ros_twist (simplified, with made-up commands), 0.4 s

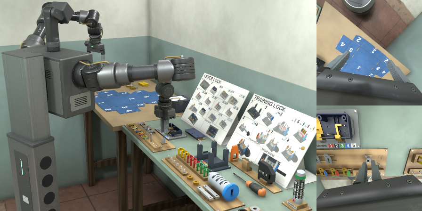R 381 -392 876, 0 0 -100, -23 -97 0, 13. L 561 293 1088, 0 0 -100, 0 100 0, 110. Base. Camera -1047 -1542 1609, 73 61 -31, 64 -77 0

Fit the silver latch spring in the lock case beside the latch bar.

right_twist: {linear: {x: -0.106, y: -0.040, z: -0.032}, angular: {x: -0.01, y: -0.01, z: 0.18}}
right_gripper: {position: 0.013}
left_twist: {linear: {x: 0.000, y: 0.000, z: 0.000}, angular: {x: 0.00, y: 0.00, z: 0.00}}
left_gripper: {position: 0.110}
cmd_vel: {linear: {x: 0.000, y: 0.000}, angular: {z: 0.000}}
